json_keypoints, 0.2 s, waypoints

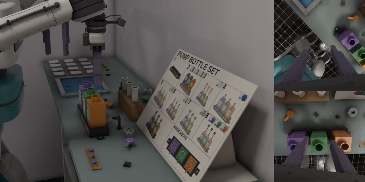R 385 21 158, 0 0 -100, -3 -100 0, 56. L 250 160 229, 0 0 -100, 91 -42 0, 59. Base. Camera 307 -1092 509, 18 93 -33, 98 -18 2
{"right": {"points": [384.8, 20.7, 277.7, 386.1, 58.8, 157.7, 383.8, -17.5, 157.7]}, "left": {"points": [249.7, 159.5, 348.8, 285.8, 142.9, 228.8, 213.9, 176.6, 228.7]}, "base": [0.0, 0.0, 0.000]}

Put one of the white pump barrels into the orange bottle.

{"right": {"points": [419.6, 23.6, 282.5, 427.8, 51.6, 162.5, 411.7, -4.6, 162.6]}, "left": {"points": [249.5, 159.5, 348.9, 285.5, 142.8, 228.9, 213.6, 176.5, 228.9]}, "base": [-0.2, 0.0, 0.000]}
